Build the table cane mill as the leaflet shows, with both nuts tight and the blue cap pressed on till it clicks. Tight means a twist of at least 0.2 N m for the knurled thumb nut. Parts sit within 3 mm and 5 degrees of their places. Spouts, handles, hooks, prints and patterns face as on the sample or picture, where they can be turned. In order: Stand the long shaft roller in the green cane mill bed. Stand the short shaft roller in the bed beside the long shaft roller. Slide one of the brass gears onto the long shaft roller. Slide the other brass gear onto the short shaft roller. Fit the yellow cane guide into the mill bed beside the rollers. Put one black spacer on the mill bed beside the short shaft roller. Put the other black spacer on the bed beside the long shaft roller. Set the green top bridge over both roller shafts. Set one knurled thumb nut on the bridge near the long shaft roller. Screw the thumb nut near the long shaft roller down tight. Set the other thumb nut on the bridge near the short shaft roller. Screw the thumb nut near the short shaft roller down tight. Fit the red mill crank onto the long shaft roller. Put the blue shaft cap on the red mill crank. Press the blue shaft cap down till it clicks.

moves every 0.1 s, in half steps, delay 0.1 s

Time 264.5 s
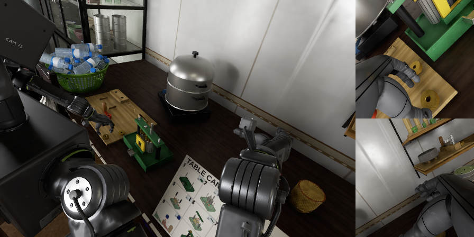C536 R557564333498533594599490505081t513490603i518589604m503590605r489590602l476588586e520613246 L429674436500600500416500446043t513489604i520433605m506433605r491467555l482467550e344593420

L500534498
L498530500
L498526498
L498518498
hold
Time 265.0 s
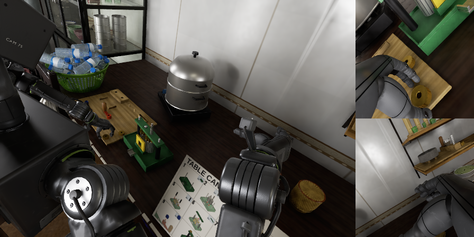C536 R557564333498533594599490505081t513490603i518589604m503590605r489590602l476588586e520613246 L429681436499600500416500446043t513489604i520433605m506433605r491467555l482467550e346597421

hold
Lt500497500i500503500m500503500
Lt500495500i500505500m500505500
Lt500495500i500505500m500505500
Lt500495500i500505500m500505500
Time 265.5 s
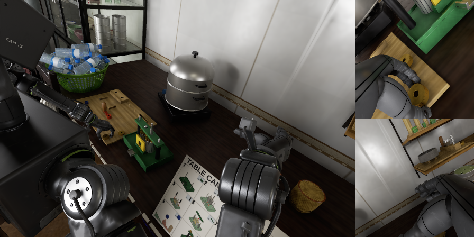C536 R557564333498533594599490505081t513490603i518589604m503590605r489590602l476588586e520613246 L429682436500600500416500446035t513485605i520437606m506437605r491467555l482467550e346597421

Lt500496500i500506500m500505500
Lt500496500i500506500m500505500
Lt500496500i500506500m500505500
Lt500501500i500506500m500505500
Lt500496499i500502499m500501499l500500499
